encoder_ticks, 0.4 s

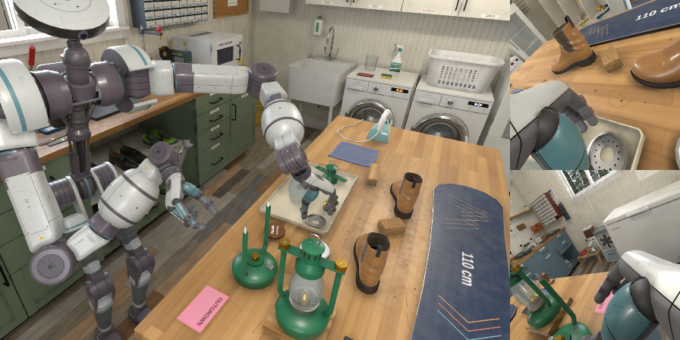R joints 46 9 -60 127 -39 -113 128, 593 65 153, 80 32 -51, 36 -93 -1, 35, tips 22 20 153, 21 95 154, 9 54 93. L joints 107 58 -105 98 51 -85 110, 745 443 51, -1 1 -100, -47 -88 0, 78, tips 21 -9 153, 30 -107 155, 6 -107 155. Torso joints 508. Base. Camera 1193 -442 772, -56 66 -50, 75 66 4
2576,2155,1364,3497,1602,767,3506,35,22,20,153,21,95,154,9,54,93,3266,2707,855,3164,2623,1079,3295,78,21,-9,153,30,-107,155,6,-107,155,508,0,0,2048

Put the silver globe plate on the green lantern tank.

2576,2155,1364,3497,1602,767,3506,35,21,20,153,21,96,154,9,54,93,3251,2699,838,3153,2611,1102,3313,81,21,-7,153,30,-108,155,6,-108,155,508,0,0,2048
